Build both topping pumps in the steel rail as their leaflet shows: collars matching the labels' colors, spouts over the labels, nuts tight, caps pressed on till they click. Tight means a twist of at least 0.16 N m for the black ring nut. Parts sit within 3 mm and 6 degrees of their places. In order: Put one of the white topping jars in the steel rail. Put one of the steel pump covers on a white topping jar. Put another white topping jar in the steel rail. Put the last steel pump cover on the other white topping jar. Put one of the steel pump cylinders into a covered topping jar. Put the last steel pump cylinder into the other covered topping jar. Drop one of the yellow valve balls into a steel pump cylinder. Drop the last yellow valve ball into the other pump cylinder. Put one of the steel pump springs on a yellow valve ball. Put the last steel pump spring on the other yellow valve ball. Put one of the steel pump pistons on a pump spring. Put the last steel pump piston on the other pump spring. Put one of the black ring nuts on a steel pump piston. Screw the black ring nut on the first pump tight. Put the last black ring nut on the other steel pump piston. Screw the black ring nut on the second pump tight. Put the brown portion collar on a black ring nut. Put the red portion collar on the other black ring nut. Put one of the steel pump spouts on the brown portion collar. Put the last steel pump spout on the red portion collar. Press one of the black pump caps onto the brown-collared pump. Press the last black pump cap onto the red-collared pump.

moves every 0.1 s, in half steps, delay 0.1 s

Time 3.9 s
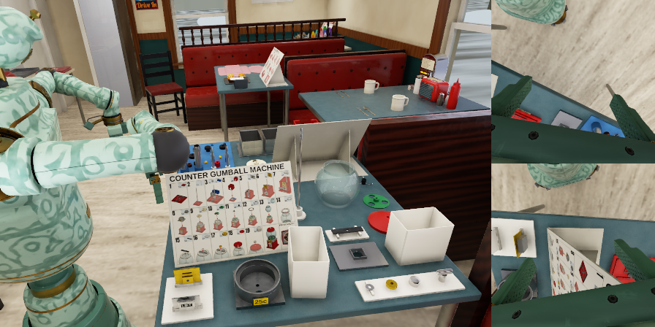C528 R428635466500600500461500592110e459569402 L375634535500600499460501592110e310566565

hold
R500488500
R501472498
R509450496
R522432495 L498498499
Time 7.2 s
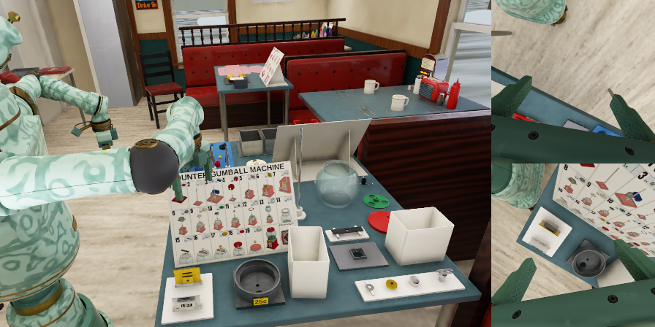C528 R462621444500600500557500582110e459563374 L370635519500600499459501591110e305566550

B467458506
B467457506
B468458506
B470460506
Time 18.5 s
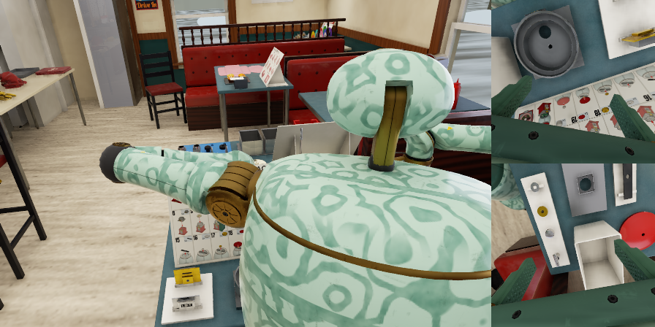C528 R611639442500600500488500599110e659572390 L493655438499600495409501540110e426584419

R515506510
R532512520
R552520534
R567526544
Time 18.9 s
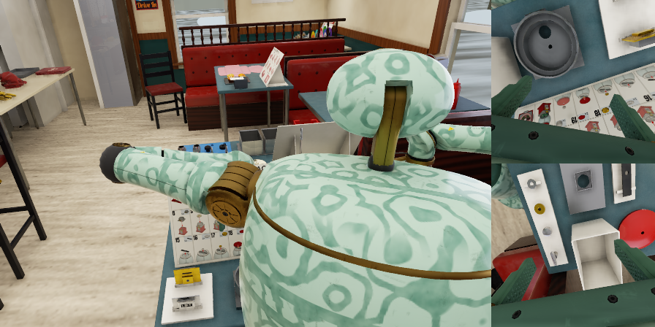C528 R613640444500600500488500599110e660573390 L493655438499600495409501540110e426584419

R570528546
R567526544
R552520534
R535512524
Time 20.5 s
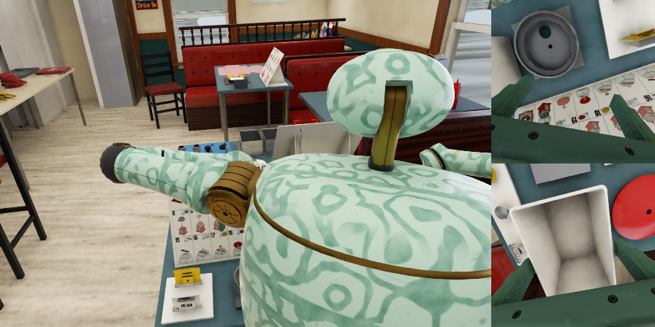C528 R633665456500600500489500599110e658588392 L493655438499600495409501540110e426584419

hold
R498498499500500500460
R500498500500500500460
R500500500500500500460
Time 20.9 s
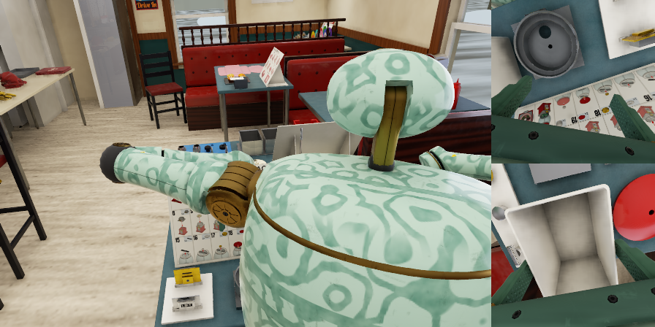C528 R633667456500600500489500599110e658589393 L493655438499600495409501540110e426584419

R501500498500500500490
R499500497500500500490
R499500497500500500490
hold
hold
R500500500
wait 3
L503500499498498499500
L507498500498496496500
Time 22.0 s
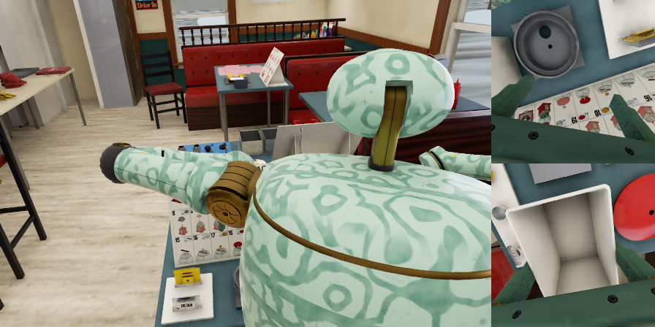C528 R633667456500600500489500599100e658589393 L493655438499600495409501540110e426584419

L513498501499496494500
L520496503497494493500
L528496504496492491500
L536494503496490488500e508528510
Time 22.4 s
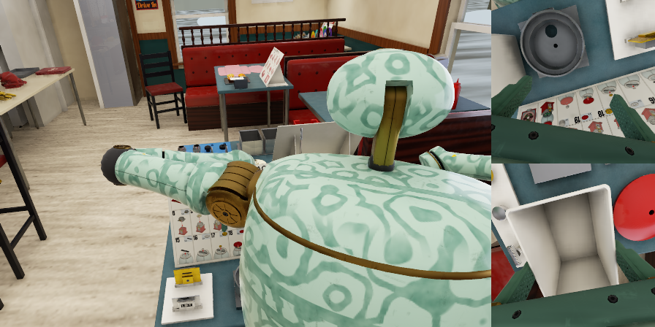C528 R633667456500600500489500599100e658589393 L495655438502600494407504537110e427586420

L543492503496490488500e511526516
L548488506494490487500
L555486506492492486500e521532527
L561482505492494486500e525530532
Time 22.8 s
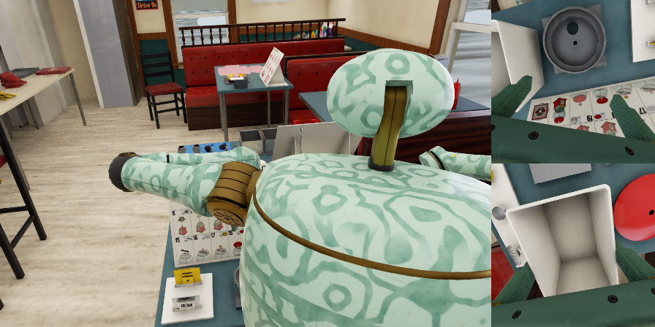C528 R633667456500600500489500599100e658589393 L503654439510599491406512531110e429592423

L565476505494496487500e532526539
L568472505495498490500e540520546
L568468505496500491500e547510550
L563464504497502493500e547496550
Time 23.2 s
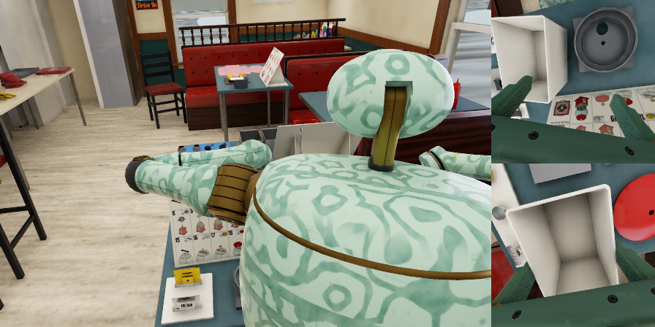C528 R633667456500600500489500599100e658589393 L517649440520597486406523526110e436598431

L560462502498504496500e550486552
L556460502499506502500e552478553
L548458502502506504500e554466550
L543456503503504507500e554454545
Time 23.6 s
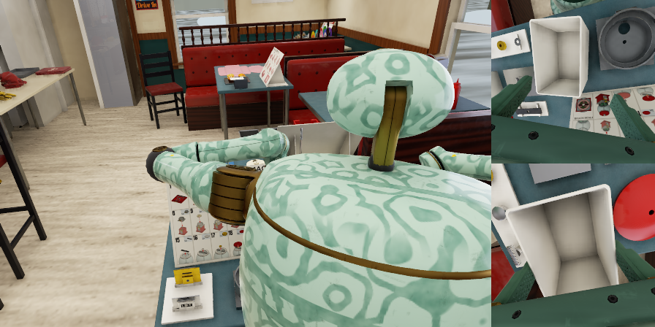C528 R633667457500600500489500599100e658589393 L530641441521596484408525529110e446596442

L535458505506502509500e549446538
L527460505507502511500e548442532
L520462505509502512500e544440525
L515464510510500514500e542440519
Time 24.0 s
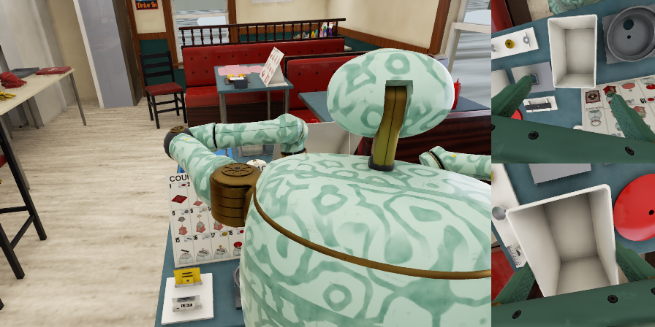C528 R633667457500600500489500599100e658589393 L537633442514598487407518531110e457585450

L510468511511498512500e533442511
L506472509510498511500e529446506
L504474509510496511500e524450503
L501478506508496510500e521458501
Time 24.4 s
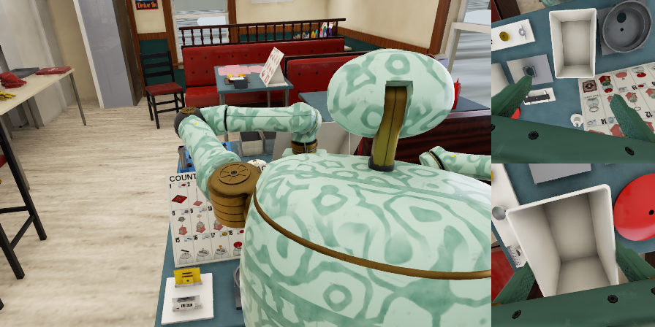C528 R633667457500600500489500599100e658589393 L540626444506600495405507532110e464573453

L500484504506498506500e513470498
L501490503504498505500
L499494502
L500498500
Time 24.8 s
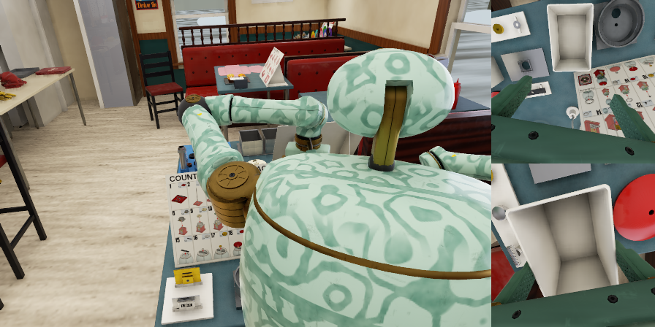C528 R633667457500600500489500599100e658589393 L540623446501600499405501530110e467566453

hold
hold
R501478498
R501456498
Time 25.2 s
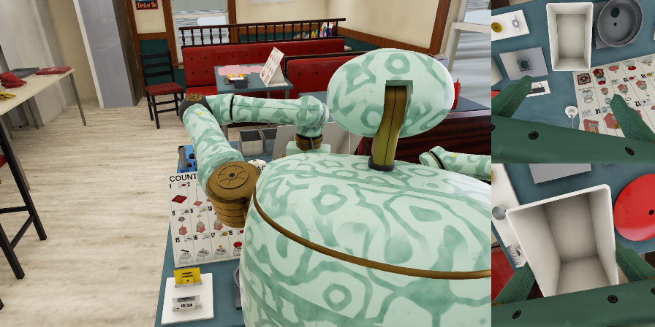C528 R633667456500600500489500599100e658589393 L540623446500600500404500529110e468566453

R500436500
R497432498 L501502498501500498460
R498440499 L520514503501496498460
R501452498 L542532505500490500460
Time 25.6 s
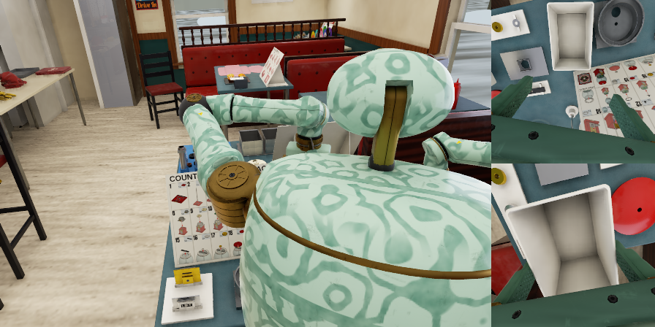C528 R633656456500600500489500599100e659582392 L540623446500600500404500529109e468566453

R502450497 L569552510500484500487
R503436492 L589568513500480500500
R502412482 L599578515500476500500
R506396468 L604580515501474498500
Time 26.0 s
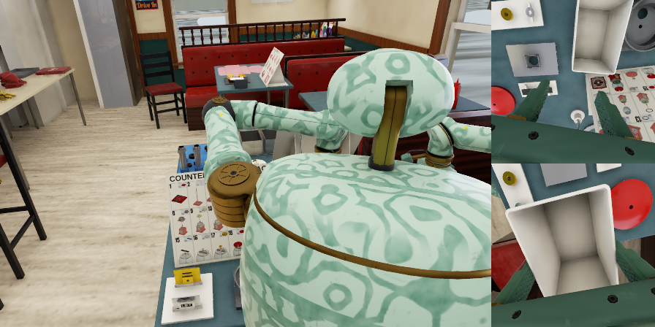C528 R633643455500600500489500599100e660576390 L556635448499600499402499517064e482570458

R513390449 L604584515502472497500
R517396431 L599590515502472497500
R521410414 L587600512501474498500
R524420402 L574610510501480498500
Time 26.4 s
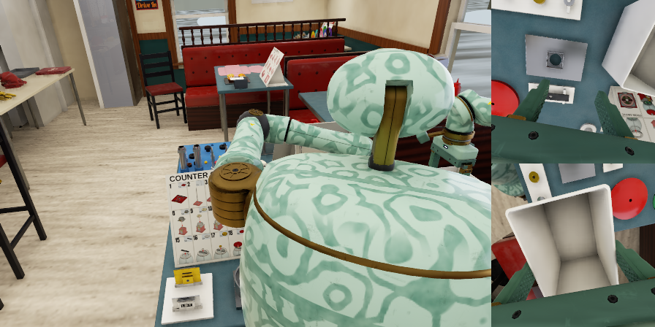C528 R636621444500600501489499599100e666563381 L576653452499600499400499498064e504580460

R524432393 L552614507
R527442389498500499500 L533610504
R525450395 L515588502504500498500
R522456408 L506558501
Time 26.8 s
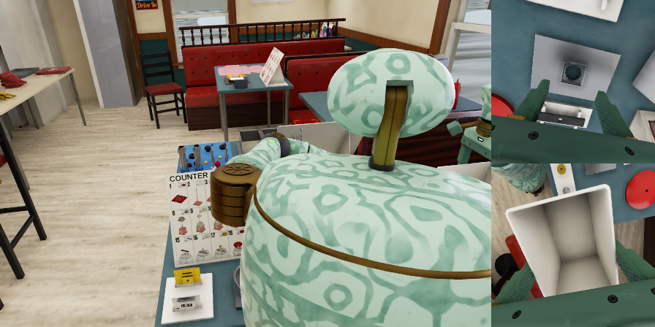C528 R641608423500600501489499599100e674557361 L586676453499600499400499491064e517596456

R517464428 L502530501
R510476450 L500510500
R504486474
R501494491
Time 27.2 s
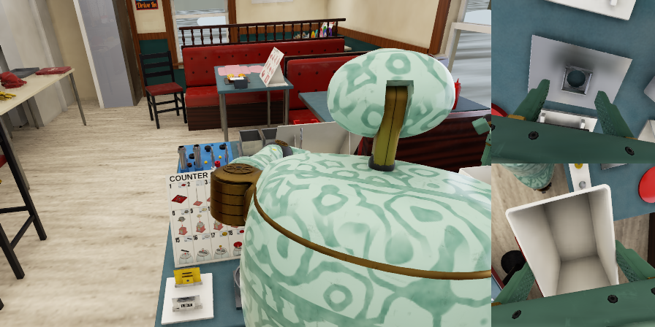C528 R644602410500600501489499599100e678556347 L587682453500600500400500491064e519601455

hold
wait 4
L498498499
hold
hold
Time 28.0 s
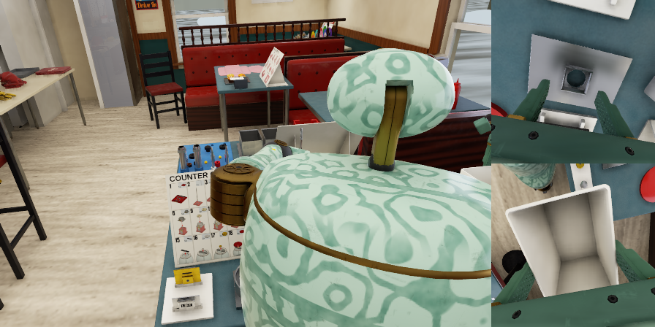C528 R645602409500600500489500599100e678556346 L587682453500600500400500491064e519601455

hold
L496522495
L494544494
L494552494
L497540498
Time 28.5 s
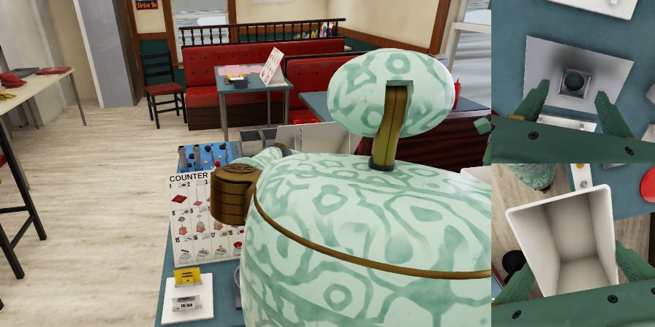C528 R644602409500600500489500599100e678556346 L586686452500600500400500491064e519604454

L498522499
hold
hold
L500498500500500500460
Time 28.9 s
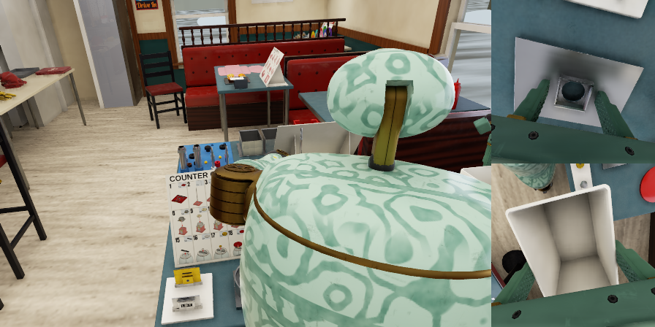C528 R644602409500600500489500599100e678556346 L586692452500600500400500491064e519608453

L500498500500500500460
L500498500500500500460
L500498500500500500490
L500498500500500500490
L499498497500500500490
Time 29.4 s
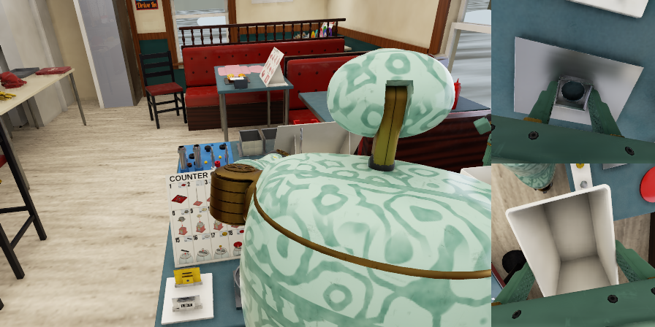C528 R644602409500600500489500599100e678556346 L586692452500600500400500491043e519608453

hold
hold
L500498500
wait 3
R489494498500514500500 L498476499
R476490497500528500500 L498450499
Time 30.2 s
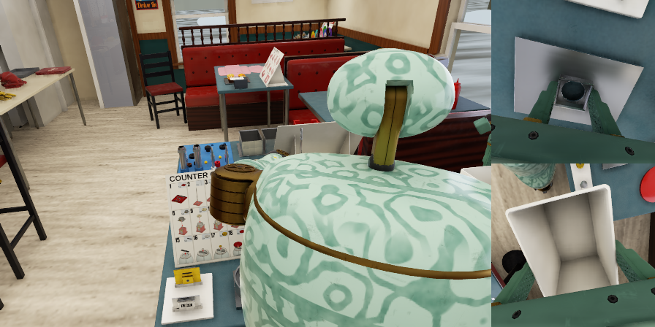C528 R644602409500600500489500599100e678556346 L586692452500600500400500491043e519608453

R461484495500544500500 L500432500
R450480493500556500500 L498432499
R440478494500572500500 L499442497
R433476494500580500500 L498450499
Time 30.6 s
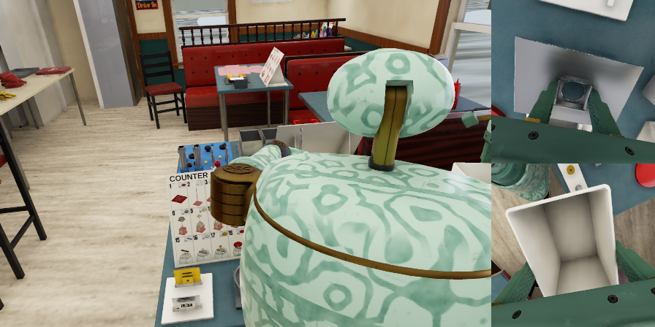C528 R638599409500600500519500598100e677554349 L586680452500600500400500491043e518600455

R430474492500584500500 L493440500
R428472491500586500500 L485420502
R430472492500584500500 L462404505
R432474493502582501500 L436394508
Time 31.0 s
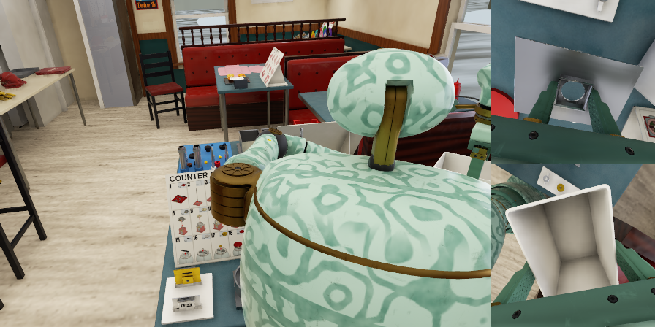C528 R623594408500600500571500570100e673551357 L584668452500600500400500491043e515592458

R439478492502572501500 L410404512
R449480494500560500500 L393418513
R463484496500544500500 L383430514
R474490496500530500500 L380434515
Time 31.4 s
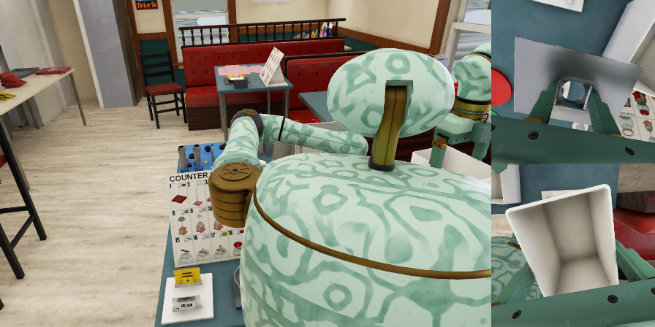C528 R611590407500600500597500525100e668548365 L568649455501600501400501491043e497579460

R488494497500514500500 L380436515497500501500e374476476
L383436514
L387440515
L398444512
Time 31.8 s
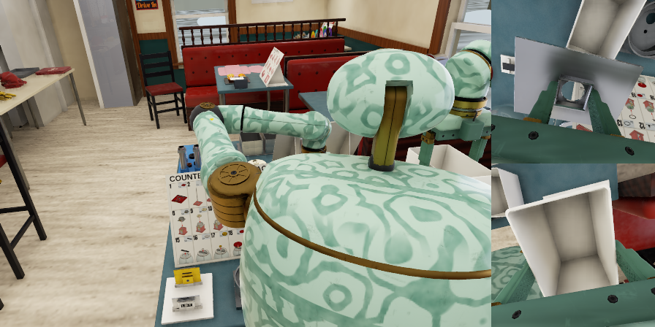C528 R608589406500600500599500511100e666547368 L543635458501600500400501491043e470573456

L421458510
L446472507
L472486504
hold
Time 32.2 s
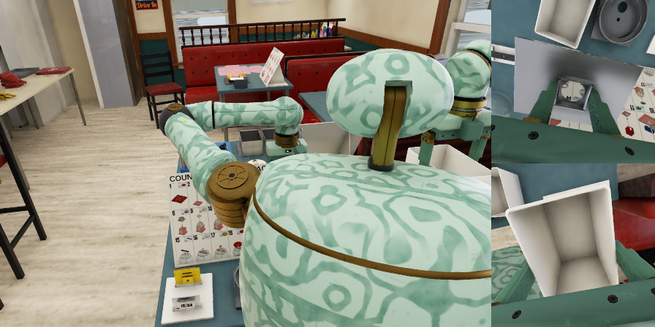C528 R608588406500600500599500511100e666547367 L526626461501600500400501491043e455570448

hold
hold
B499501500
B496503500
